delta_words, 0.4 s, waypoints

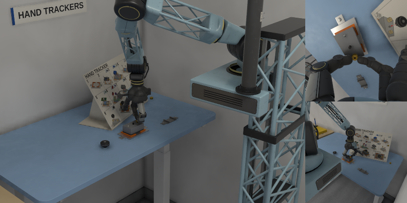R -72 884 1953, 0 100 0, -36 0 93, 12, tips 0 -22 158, 30 124 157, 0 13 160, -30 125 157. Base. Camera 1791, 0 38 93, 100 0 0

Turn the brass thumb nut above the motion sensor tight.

R right 1 down 2 near 1 cw 37 close 12t500506498i500497503m500495498r500495504 B500500500
